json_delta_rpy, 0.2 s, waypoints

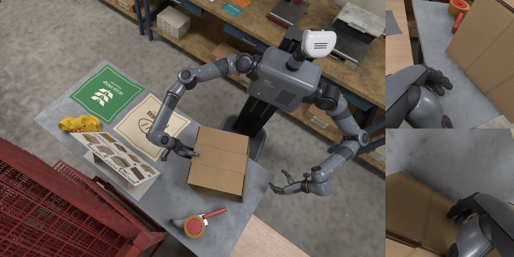R 557 -237 169, -24 96 -15, -15 -19 -97, 81, tips 16 -2 124, 28 94 125, 6 95 125, -17 95 121. L 445 213 106, -49 -59 -64, -86 24 44, 80, tips 17 1 124, 28 -95 124, 6 -95 125, -17 -95 121. Base. Camera 921 -151 1299, -40 -13 -91, -45 89 7

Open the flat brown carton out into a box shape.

{"right": {"position": {"x": 1.2, "y": -3.5, "z": -11.2}, "rotation": {"roll": 1.1, "pitch": 1.8, "yaw": -0.2}, "grip": 0.72, "thumb": {"thumb_x": 0.3, "thumb_y": 1.6, "thumb_z": -0.1}, "index": {"index_x": 0.1, "index_y": -0.1, "index_z": -0.2}, "middle": {"middle_x": 0.0, "middle_y": -0.1, "middle_z": 0.0}, "ring": {"ring_x": 0.1, "ring_y": -0.7, "ring_z": 0.0}}, "left": {"position": {"x": 3.6, "y": -10.2, "z": 4.0}, "rotation": {"roll": -3.1, "pitch": 9.5, "yaw": 11.4}, "grip": 0.84, "thumb": {"thumb_x": 0.1, "thumb_y": 0.3, "thumb_z": 0.0}, "index": {"index_x": 0.0, "index_y": -0.1, "index_z": 0.0}, "middle": {"middle_x": 0.0, "middle_y": -0.8, "middle_z": 0.0}, "ring": {"ring_x": -0.1, "ring_y": -0.7, "ring_z": 0.0}}}
